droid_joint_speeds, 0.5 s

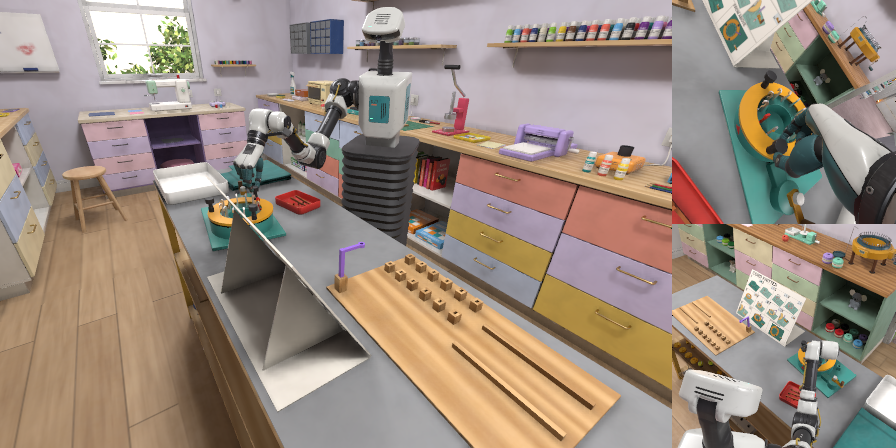R joints 48 8 88 7 -94 0, 636 -283 115, 0 -1 -100, 100 0 0, 11, tips 14 29 124, 15 64 125, 7 45 62, -10 42 56, -22 42 51. Torso joints 270. Base. Camera 1494 318 504, -83 -30 -46, -35 94 1

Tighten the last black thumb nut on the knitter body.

[0.00, -0.20, -0.07, -0.63, 0.02, 0.56, 1.00, 0.000, 0.000, 0.000, 0.000, 0.000, 0.000, 0.000, 0.000, 0.000, 0.000, 0.000, 0.000, 0.000, 0.000, 0.000, 0.000, 0.000, 0.000, 0.000]
